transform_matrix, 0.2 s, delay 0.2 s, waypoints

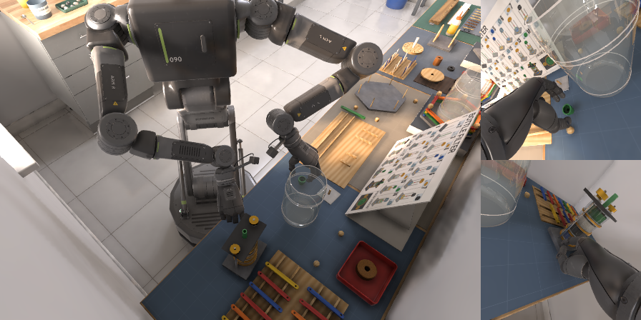R 436 108 10, 20 3 -98, 97 14 20, 0, tips 32 78 95, 29 110 121, 6 40 64, -10 37 59, -22 37 54. L 312 340 60, 0 0 -100, -53 -85 0, 42, tips 15 -18 125, 24 -75 125, 6 -75 125, -9 -40 66, -21 -39 59. Base. Camera 865 92 893, -61 4 -79, 9 100 -2
right matrix: -0.143 0.970 0.197 0.436 0.990 0.140 0.031 0.108 0.002 0.200 -0.980 0.010; gripper: 0.000; thumb: 0.032 0.078 0.095; index: 0.029 0.110 0.121; middle: 0.006 0.040 0.064; ring: -0.010 0.037 0.059; little: -0.022 0.037 0.054
left matrix: 0.850 -0.526 0.004 0.312 -0.526 -0.850 0.001 0.340 0.003 -0.002 -1.000 0.060; gripper: 0.042; thumb: 0.015 -0.018 0.125; index: 0.024 -0.075 0.125; middle: 0.006 -0.075 0.125; ring: -0.009 -0.040 0.066; little: -0.021 -0.039 0.059
base: 0.000 0.000 0.000

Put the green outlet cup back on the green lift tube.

right matrix: -0.142 0.974 0.174 0.435 0.990 0.139 0.025 0.106 0.000 0.176 -0.984 0.005; thumb: 0.032 0.078 0.094; index: 0.028 0.101 0.124; middle: 0.005 0.040 0.065; ring: -0.010 0.038 0.059; little: -0.022 0.038 0.055
left matrix: 0.852 -0.524 0.003 0.312 -0.524 -0.852 0.002 0.341 0.001 -0.003 -1.000 0.055; gripper: 0.041; thumb: 0.015 -0.019 0.124; ring: -0.010 -0.039 0.065
base: 0.001 0.000 0.001
